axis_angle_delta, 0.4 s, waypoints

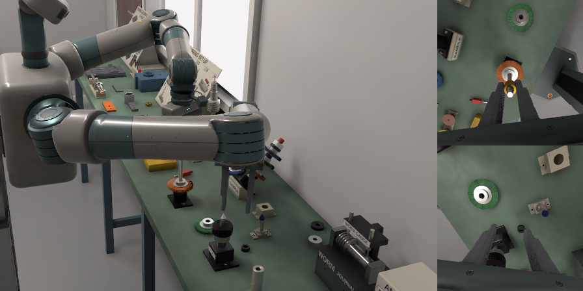R 524 -259 959, -8 -15 -99, 87 -49 0, 56. L 444 -17 1019, 0 0 -100, -86 -51 0, 22. Base. Camera -14 -1385 1730, 35 83 -43, 93 -37 5

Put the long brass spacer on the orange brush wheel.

right position: 0.0 0.0 0.0; rotation: -0.99 0.16 0.05 0.1
left position: -0.1 0.1 -7.0; rotation: -0.62 -0.78 0.02 0.2; gripper: 1.2
base: 0.0 0.0 0.0
